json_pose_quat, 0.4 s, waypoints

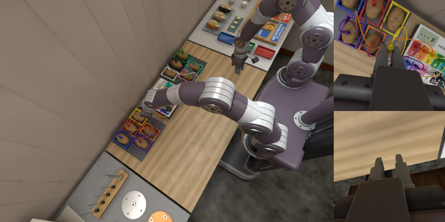R 297 -205 114, -21 2 -98, -10 -100 0, 25. L 588 320 201, 38 9 -92, 29 -96 3, 11. Base. Camera 229 487 1017, 30 -26 -92, -83 -54 -12
{"right": {"position": [0.297, -0.205, 0.114], "rotation": [0.004, -0.993, 0.050, 0.106], "gripper": 0.025}, "left": {"position": [0.588, 0.320, 0.201], "rotation": [0.017, -0.969, -0.148, -0.199], "gripper": 0.011}, "base": [0.000, 0.000, 0.000]}

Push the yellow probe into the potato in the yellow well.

{"left": {"position": [0.674, 0.326, 0.124], "rotation": [0.041, -0.922, -0.096, -0.373], "gripper": 0.000}}
